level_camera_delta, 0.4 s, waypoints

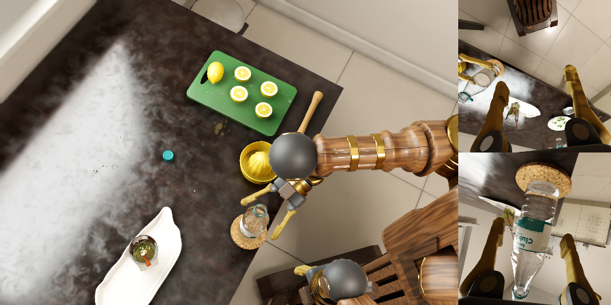R 188 1126 333, -68 48 -56, 64 -1 -77, 100. L 261 957 119, 0 100 0, 28 0 -96, 100. Camera 1222, 9 91 41, 100 -10 0

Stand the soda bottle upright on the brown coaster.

R543461536500500500500 L500500500500500500500
